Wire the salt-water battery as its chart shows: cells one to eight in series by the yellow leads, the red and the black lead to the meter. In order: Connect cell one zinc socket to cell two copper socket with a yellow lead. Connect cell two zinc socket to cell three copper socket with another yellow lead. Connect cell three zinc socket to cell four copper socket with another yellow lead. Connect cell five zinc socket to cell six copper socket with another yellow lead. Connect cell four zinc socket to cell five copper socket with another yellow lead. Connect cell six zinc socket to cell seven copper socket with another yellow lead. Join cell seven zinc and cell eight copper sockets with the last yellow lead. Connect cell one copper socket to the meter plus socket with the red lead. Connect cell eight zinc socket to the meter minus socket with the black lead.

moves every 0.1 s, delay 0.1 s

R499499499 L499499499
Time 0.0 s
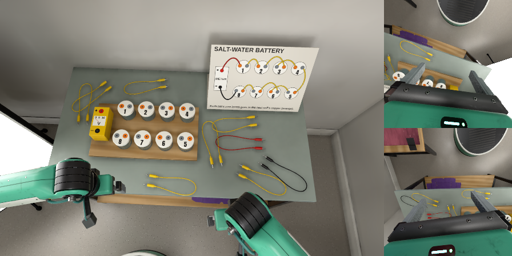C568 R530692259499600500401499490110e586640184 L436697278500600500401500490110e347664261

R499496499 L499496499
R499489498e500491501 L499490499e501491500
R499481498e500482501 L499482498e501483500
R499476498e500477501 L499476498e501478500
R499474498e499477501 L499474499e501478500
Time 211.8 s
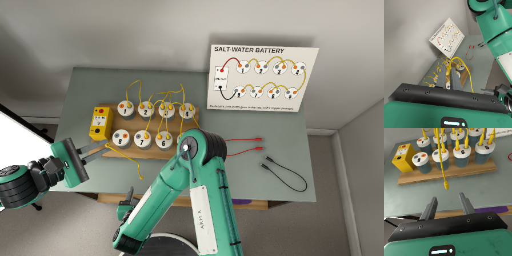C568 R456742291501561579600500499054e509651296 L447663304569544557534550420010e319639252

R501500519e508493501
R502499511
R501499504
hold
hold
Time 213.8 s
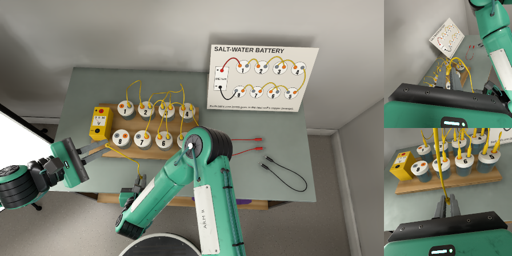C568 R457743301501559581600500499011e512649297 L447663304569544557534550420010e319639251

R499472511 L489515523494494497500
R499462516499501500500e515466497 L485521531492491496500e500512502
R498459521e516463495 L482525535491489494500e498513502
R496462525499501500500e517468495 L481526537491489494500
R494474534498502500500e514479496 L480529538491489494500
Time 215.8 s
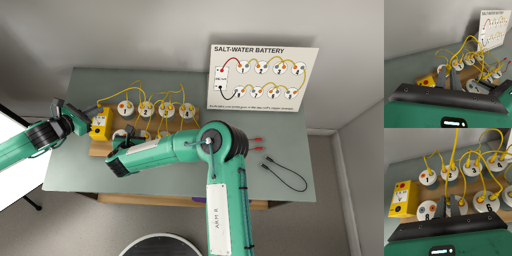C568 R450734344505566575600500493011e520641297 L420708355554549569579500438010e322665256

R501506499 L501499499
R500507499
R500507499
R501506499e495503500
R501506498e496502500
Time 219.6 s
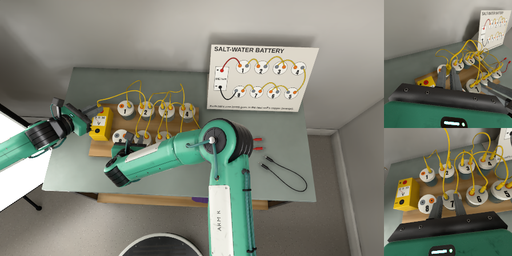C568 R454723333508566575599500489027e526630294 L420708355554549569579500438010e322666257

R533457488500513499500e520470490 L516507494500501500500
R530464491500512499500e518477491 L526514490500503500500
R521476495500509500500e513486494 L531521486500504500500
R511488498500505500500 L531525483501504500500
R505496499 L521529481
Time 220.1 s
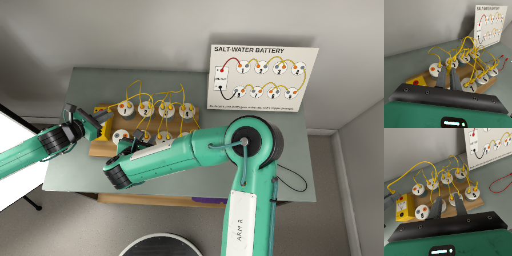C568 R468705328522566572596500470030e534619290 L432715351557549566576500435010e327675260

R502498499 L510531479500501500500
L503529482e500523491
L501527485e500518492
L500520490e501515494
L500513495e502512496
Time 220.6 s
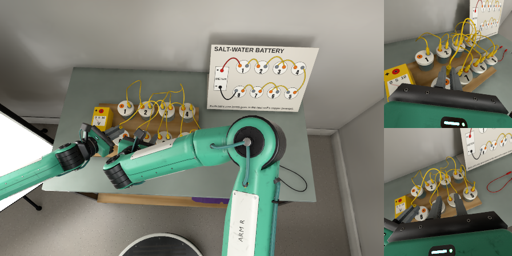C568 R469704328523566572595500470030e534619290 L436730342558549565575500434010e327686256

R501499499 L501506498e502508498
hold
hold
hold
hold
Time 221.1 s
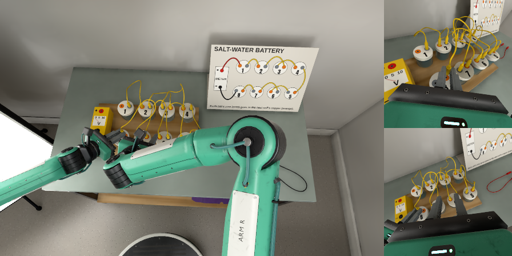C568 R469704328523566572595500469030e534619290 L436734341558549565575500434010e328690255

hold
hold
L501502498
L500505498e502508498
L500507499e503511497
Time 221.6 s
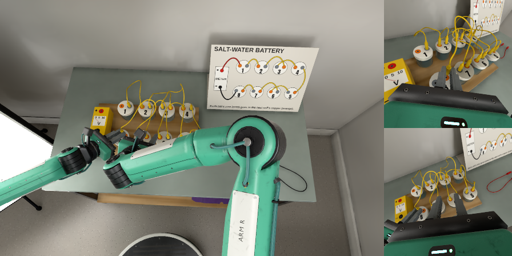C568 R469704328523566572595500470030e534619290 L436735341558549565575500434010e328691254

L501507499e504510498
L501506499e503507499
L501505499e503504500
Le502502501
hold
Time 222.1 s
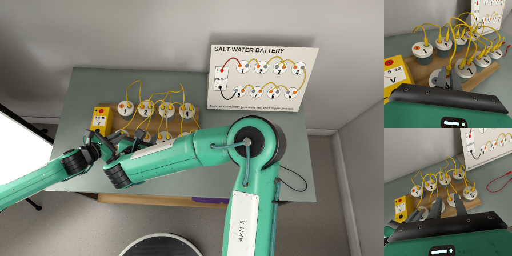C568 R469704328523566572595500470030e534619290 L436738341558549565575500434010e328695253

hold
hold
hold
L501505499
L501509499e504509498
L501511499e505512497
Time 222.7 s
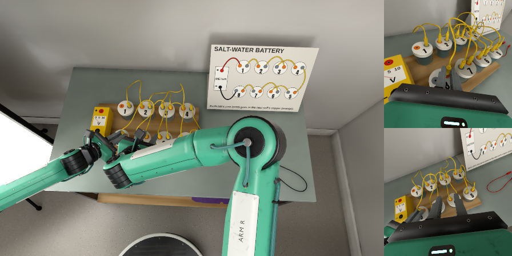C568 R469704328523566572595500470030e534619290 L436739341558548565575500434010e329695252

L500511499e504510497
L500511499e504506500
L501509499e503502502
Le502500503
hold
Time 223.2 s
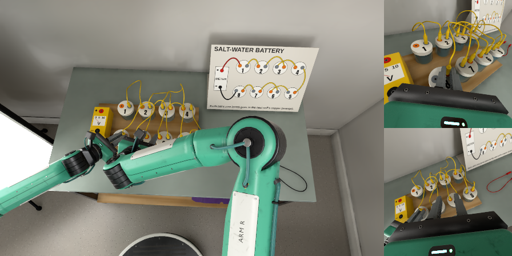C568 R469704328523566572595500469030e534619290 L436741341558547566575500434010e330700250

hold
L500502498
L500499498
hold
L501498499
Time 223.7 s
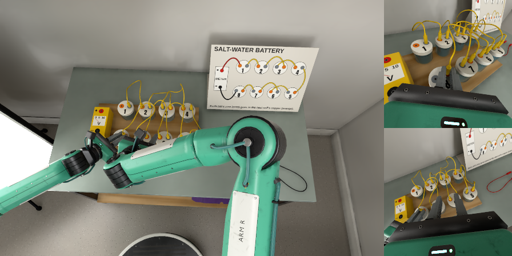C568 R469705329523566572595500469030e534619290 L436741341558549565575500434010e329699251

hold
hold
L501498499500500500510
L501498498500500500509
L500499498
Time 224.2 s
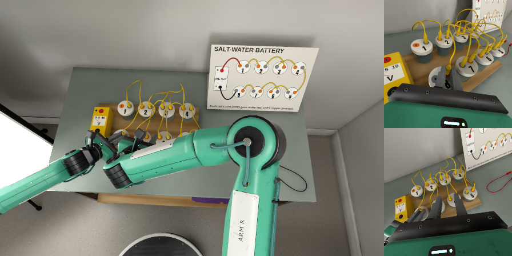C568 R469704328523566572595500470030e534619290 L436741341558549565575500434020e330699251

hold
R502500499
R508503499497496501500 L499498498
R517507499493492502500 L497496495
R531513500487485502500 L493488489500500500503
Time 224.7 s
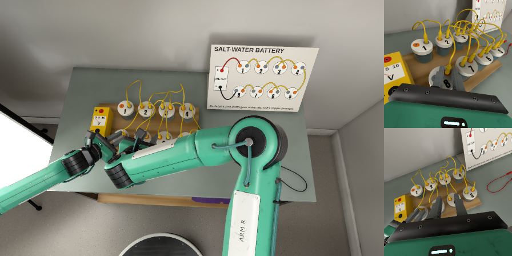C568 R470705328521567571596500472030e537619290 L435741341558549565575500434019e329698251

R542518499481479502500e572505480 L492480485500501500506
R549521498478475501500e573505473 L498471487500503501500
R551523498477474500500e563506471 L509466491499506502510
R549523499478474497500 L525468498498510503500
R547522500479475495500 L539474504497513503510
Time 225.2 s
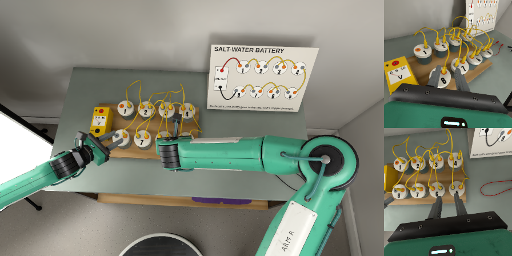C568 R492716328496589546599499511030e571621278 L434728335560550562572500430035e324689250

R547522500479475493500e529526489 L548476507496515504500e530462546
R549523499479474491500e526540494 L552477507496516505508
R551523497480473488500e513534500 L550477507497516505500
R551523498481472486500 L545479505497515504500
R549519502483472484500e493519510 L530485503498510503500
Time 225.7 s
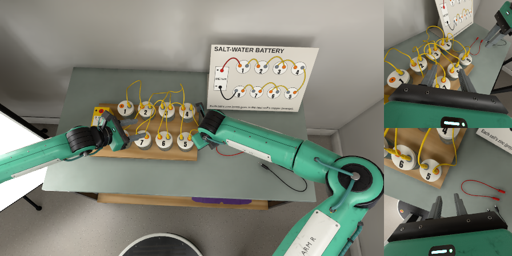C568 R522730328499600501579500561030e586637273 L462714339571560538547500412053e343667275

R549515507485472483500e490519512 L516491501499506502500
R549509513488472482500e487514513 L506496499
R551504519490471481500e488512511
R551501522493470480500e490512509
R551501523495470480500e494513506
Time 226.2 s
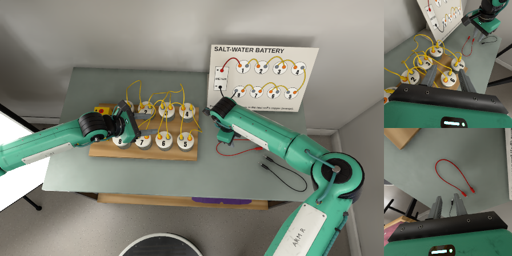C568 R551737335535593486536501593030e582645277 L469712340572562531540500408053e348666278

R546504521498473482500e497512504
R539510517500478485500e501516501
R527518512501485489500e500519501
R515526506501492494500e496520504
R506522503
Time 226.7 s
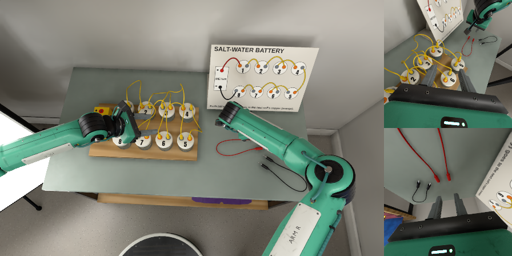C568 R572744343560580501498501600030e583653277 L469712340572562531540500408053e347666278

R502515501 L499499499
R500508500
hold
hold
hold
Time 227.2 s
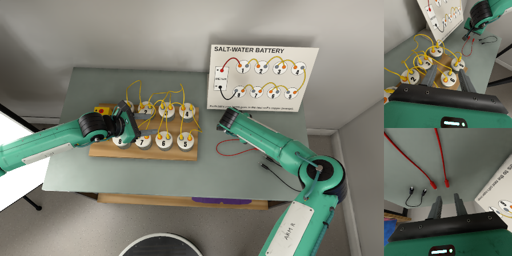C568 R573751344561579502496500600030e582656278 L469711340572562531540500408053e347666278

hold
R499498499 L499499499
R498498499 L497499499
R498498499
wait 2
R502506499
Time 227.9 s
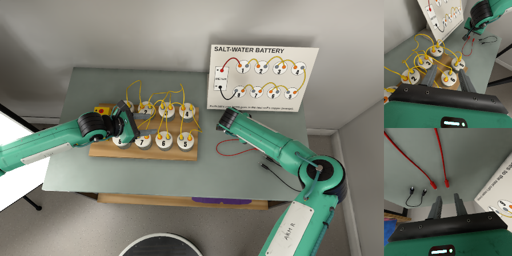C568 R573750344561579502496500600030e582655278 L468711340572562531540500408053e347666278

R505514500
R508520500
R509522500500501500500e498524500
R506520500e499524498
R504516499e496515501
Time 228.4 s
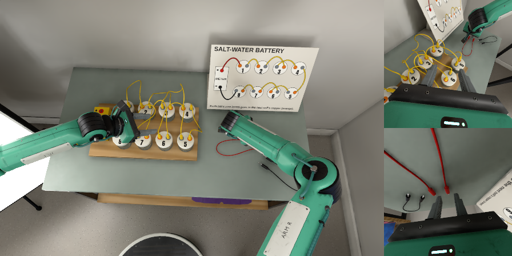C568 R577760345561579501497501600030e581664278 L468711340572562531540500408053e347666278

R501510499
R500507499
hold
hold
R500501499
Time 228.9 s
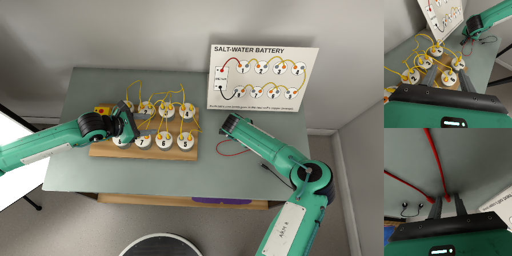C568 R577764345562579502497500600030e581666278 L468711340572562531540500408053e347666278

hold
R500501499500500500490
R500500499
R500500499500500500473
hold
R500499498
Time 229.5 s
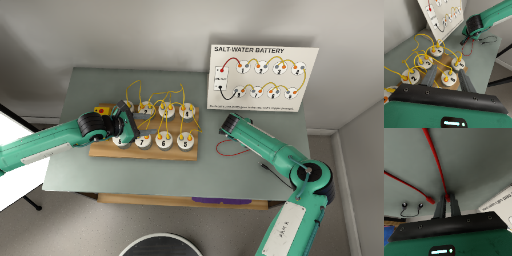C568 R577764345562579502497500600011e580666278 L468712340572562531540500408053e347666278

hold
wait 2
R500495499
R500489499
R500478499501501501500
R500469498501504502500
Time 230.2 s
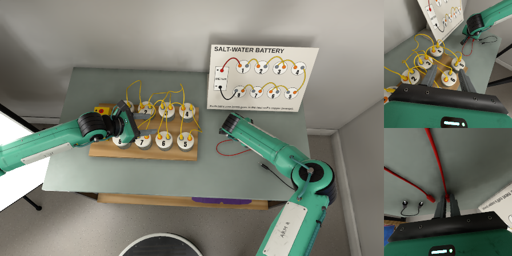C568 R577761345561579502497500600010e583663277 L468712340572562531540500408053e347666278

R501463495503510505500
R502462493505516509500
R504463491509522512500
R504464490512527514500
R504465489513528513500
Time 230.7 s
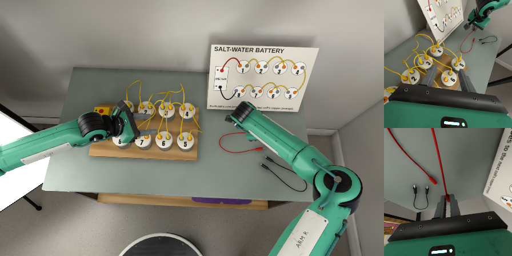C568 R578744342550586496521492597010e591656271 L468711340572562531540500408053e347666278

R504465489515527511500
R504466489516526509500
R503466489517526508500
R503465489518526506500e518489473
R504465489519525503500
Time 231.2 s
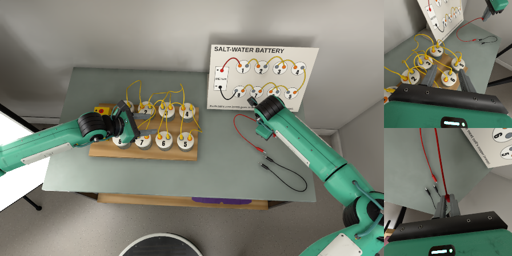C568 R581723336529596505573475564010e607649251 L468711340572562531540500408053e347666278

R503465489519524500500
R503465489518524499500
R503465490517523497500
R503465490517522495500
R503465490517520493500
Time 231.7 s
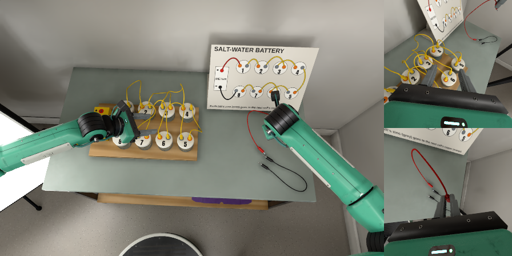C568 R583705331537590523590459514010e613647240 L468711340572562531540500408053e347666278

R502464491518516492500
R501461493520508492500
R500459495522499493500
R499458497523492494500
R496458498523488495500e511503469
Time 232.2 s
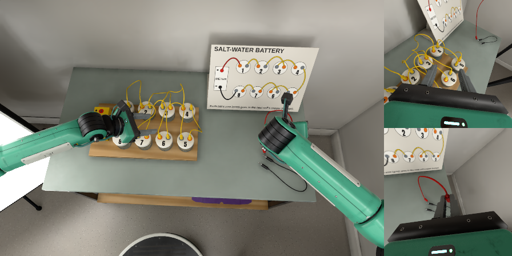C568 R584684327552571548585450482010e617647230 L468712340572562531540500408053e347666278

R489463500519489496500
R481471502512493497500
R474478505506496498500
R469481506
R465481505
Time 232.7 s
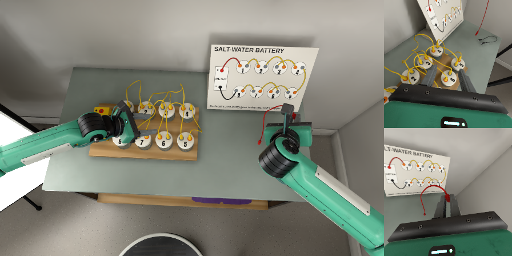C568 R575668329547553571585450482010e617645230 L468712340572562531540500408053e347666278

R462479505e482479536
R455475507
R448472508
R441469509
R437467510e456468549
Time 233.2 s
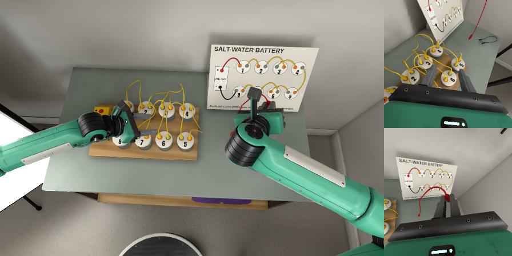C568 R551655333547553570585450482010e603632253 L468711340572562531540500408053e347666278

R439468510e454469543
R443469509e453467534
R451474507e457459520
R459478505e461459510
R465480504e465465506
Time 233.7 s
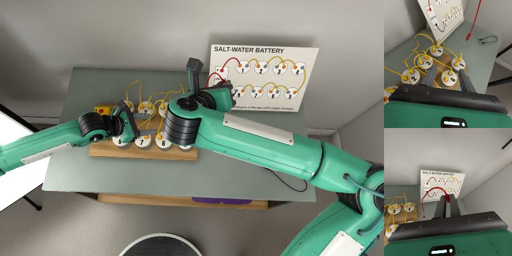C568 R523640339547553570584449482010e583615267 L468712340572562531540500408053e347666278

R469482504e468474506 L501499499
R473485504e473483507 L506498502500503501500
R478489504e477486504 L511497505499507502500
R486492502e484487500 L519495509499510503500
R493495500e490490498 L524493512499511504500
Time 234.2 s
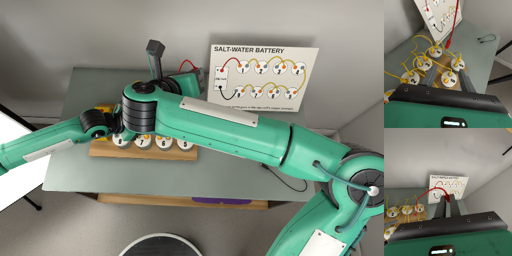C568 R505631342547553570584450482010e565599269 L471711342573564525533500406053e353667281

R499497499 L521494510499509503500
L514496506500506502500
L506498502500503501500
L501498500
hold
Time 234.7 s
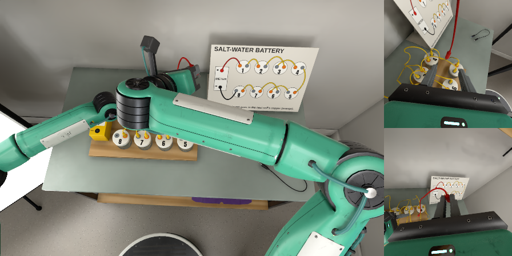C568 R504630342547553570585450482010e564598269 L479709346573567516521500402053e362667285

R499499498
hold
hold
hold
R500500498
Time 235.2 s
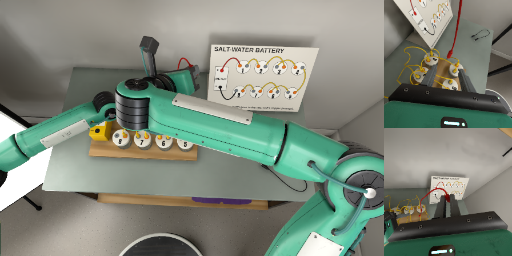C568 R504630342547553570585450482010e564598269 L479709346573567516521500402053e362667285

hold
hold
hold
hold
hold
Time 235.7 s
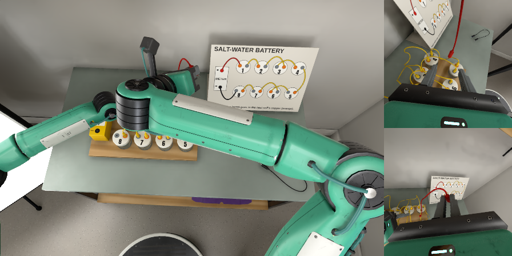C568 R504630342547553570585450482010e564598269 L479709346573567516521500402053e362667285

hold
hold
hold
hold
hold
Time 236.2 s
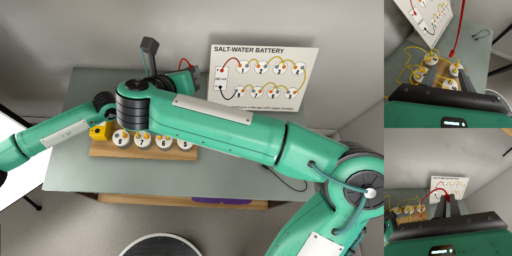C568 R504630342547553570585450482010e564598269 L479709346573567516521500402053e362667285

hold
hold
L506500499501500499500
L513502499
L521504500501500498500
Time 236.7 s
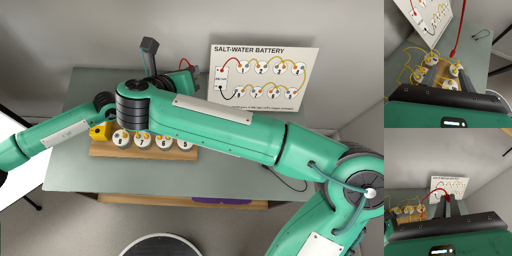C568 R504630342547553570584450482010e564598269 L481709346573566516521500402053e364668286

L527505501501500497500
L527504501500500497500
L522501502
L514499502
L508499501501500500500
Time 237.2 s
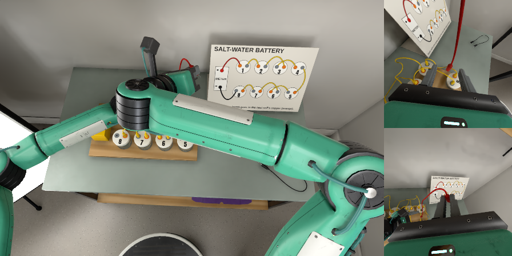C568 R504630342547553570585450482010e564598269 L494712348576563516521500402053e374671289

L503499500
hold
hold
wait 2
L500499498500500500492
L502500499
